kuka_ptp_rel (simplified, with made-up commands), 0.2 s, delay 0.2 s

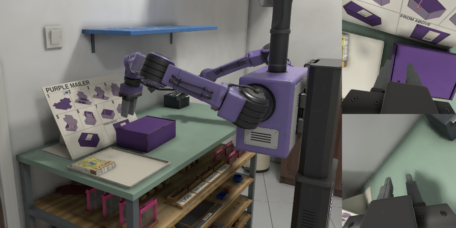R joints 137 62 21 91 -71 -12 56, 668 -432 114, 81 15 -56, -28 -75 -60, 30. L joints 113 20 68 75 -48 -91 76, 616 86 148, 21 -1 -98, -2 -100 0, 34. Torso joints 657. Base. Camera -230 1247 536, 47 -84 -27, -87 -49 0

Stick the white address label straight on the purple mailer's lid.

R: PTP_REL {A1 3.78, A2 0.29, A3 -8.91, A4 -1.97, A5 -5.11, A6 10.40, A7 13.22}
L: PTP_REL {A1 -0.02, A2 -0.02, A3 0.01, A4 -0.10, A5 0.04, A6 -0.03, A7 -0.06}
